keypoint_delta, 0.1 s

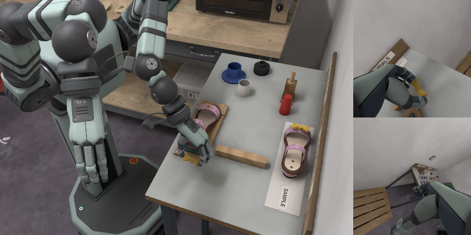R -161 463 377, -1 100 0, 11 0 -99, 81, tips 13 -10 103, 18 89 104, 3 90 105, -11 90 102. L 0 721 562, -9 99 -14, -87 -1 49, 44, tips 13 -10 105, 17 -66 105, 3 -67 105, -10 -60 102. Base. Camera 1721, -4 71 71, 100 6 0

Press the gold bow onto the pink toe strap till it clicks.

R500500500 L510472540513499490488499507t501483498i500511498m500507499r500500500 B500500500
